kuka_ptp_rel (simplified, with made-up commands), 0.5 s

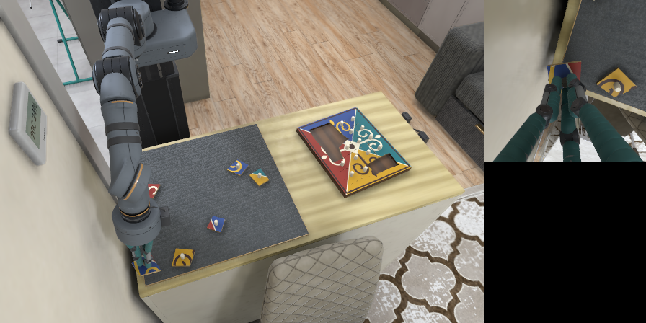R joints 10 -5 73 43 -27 64 -77, 769 -120 76, 16 -15 -98, -85 49 -21, 10. Torso joints 887. Base. Camera 1137 21 921, -56 19 -81, 32 95 0

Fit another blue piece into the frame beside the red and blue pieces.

PTP_REL {A1 -0.02, A2 0.01, A3 -1.01, A4 0.17, A5 -0.23, A6 1.02, A7 -0.48}
GRIP(0.0)
